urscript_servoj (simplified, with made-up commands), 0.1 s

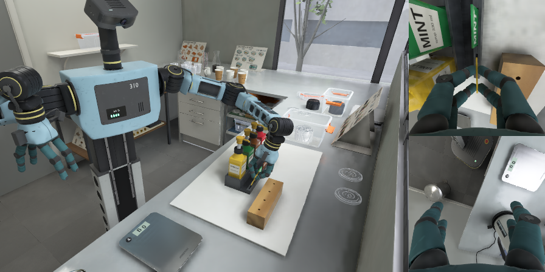R joints 105 93 -76 141 113 -108 18, 280 -300 303, 0 0 -100, 83 56 0, 112, tips 19 -66 131, 19 66 131, -19 66 131, -19 -66 131. L joints 60 57 -66 78 -91 93 36, 475 345 87, -21 -18 -96, 92 30 -26, 0, tips 19 7 131, 19 -7 131, -19 -7 131, -19 8 131. Torso joints 820. Base. Camera 956 -350 667, -67 59 -45, 66 76 0
right: servoj([1.8394, 1.6166, -1.3345, 2.4692, 1.9721, -1.8855, 0.3169])
right: rq_move(0)
right: set_thumb([0.019, -0.066, 0.131])
right: set_index([0.019, 0.066, 0.131])
right: set_middle([-0.019, 0.066, 0.131])
right: set_ring([-0.019, -0.066, 0.131])
left: servoj([1.0521, 0.9976, -1.1582, 1.3578, -1.5906, 1.6262, 0.6368])
left: rq_move(255)
left: set_thumb([0.019, 0.007, 0.131])
left: set_index([0.019, -0.007, 0.131])
left: set_middle([-0.019, -0.007, 0.131])
left: set_ring([-0.019, 0.008, 0.131])
set_torso([0.820])
set_base([0.000, 0.000, 0.0000])

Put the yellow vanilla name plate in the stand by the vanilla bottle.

left: servoj([1.0333, 1.0017, -1.1617, 1.3649, -1.5941, 1.6022, 0.6361])
left: set_thumb([0.019, -0.002, 0.127])
left: set_index([0.019, 0.006, 0.125])
left: set_middle([-0.019, 0.005, 0.125])
left: set_ring([-0.019, -0.004, 0.125])
set_base([0.000, 0.000, 0.0002])
